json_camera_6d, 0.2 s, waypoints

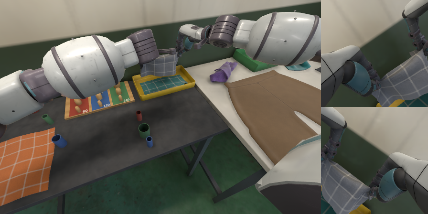R 96 -291 704, -25 29 93, -46 -87 15, 0, tips 21 46 153, 29 62 154, 6 60 153. L -69 -242 667, -8 24 97, 17 96 -22, 0, tips 24 -45 153, 29 -63 155, 7 -54 151. Head -32 49. Camera 529, 0 -66 -75
{"right": {"position": [0.096, -0.291, 0.704], "rotation": [-0.851, 0.394, -0.348, -0.464, -0.874, 0.146], "gripper": 0.000, "thumb": [0.021, 0.046, 0.153], "index": [0.029, 0.062, 0.154], "middle": [0.006, 0.060, 0.153]}, "left": {"position": [-0.069, -0.242, 0.667], "rotation": [0.981, -0.151, 0.119, 0.174, 0.959, -0.223], "gripper": 0.000, "thumb": [0.024, -0.045, 0.153], "index": [0.029, -0.063, 0.155], "middle": [0.007, -0.054, 0.151]}, "head": [-0.550, 0.849]}

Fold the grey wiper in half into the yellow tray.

{"right": {"position": [0.097, -0.290, 0.704], "rotation": [-0.851, 0.394, -0.347, -0.464, -0.874, 0.144], "gripper": 0.000, "thumb": [0.025, 0.076, 0.141], "index": [0.029, 0.040, 0.145], "middle": [0.007, 0.054, 0.150]}, "left": {"position": [-0.069, -0.242, 0.666], "rotation": [0.981, -0.151, 0.118, 0.174, 0.959, -0.222], "gripper": 0.000, "thumb": [0.025, -0.074, 0.141], "index": [0.028, -0.041, 0.145], "middle": [0.007, -0.051, 0.149]}, "head": [-0.550, 0.849]}
